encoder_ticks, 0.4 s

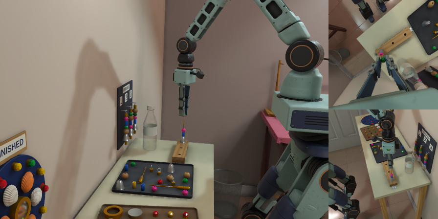R joints 27 34 4 111 -3 35 -1, 450 -183 170, -1 1 -100, 35 94 1, 17. Torso joints 390. Base. Camera 341 1151 499, 14 -96 -24, -99 -15 4
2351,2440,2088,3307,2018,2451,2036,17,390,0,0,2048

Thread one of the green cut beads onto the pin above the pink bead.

2360,2440,2086,3299,2016,2455,2027,0,390,0,0,2048
